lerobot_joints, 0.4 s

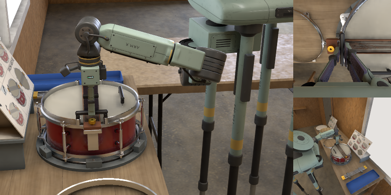R joints -81 112 73 91 66 105 -10, 650 251 1021, 0 -1 -100, -11 -99 1, 11. Torso joints 594. Base. Camera 826 1581 1658, -23 -88 -41, -97 25 1
{"j1.pos": -81.0, "j2.pos": 112.4, "j3.pos": 73.1, "j4.pos": 91.0, "j5.pos": 66.1, "j6.pos": 105.0, "j7.pos": -10.1, "grip.pos": 9, "t1.pos": 593.8, "forward.pos": 0.0, "left.pos": 0.0, "turn_left.pos": 0.0}

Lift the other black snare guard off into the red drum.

{"j1.pos": -81.0, "j2.pos": 112.4, "j3.pos": 73.1, "j4.pos": 91.0, "j5.pos": 66.2, "j6.pos": 105.0, "j7.pos": -10.1, "grip.pos": 5, "t1.pos": 593.8, "forward.pos": 0.0, "left.pos": 0.0, "turn_left.pos": 0.0}
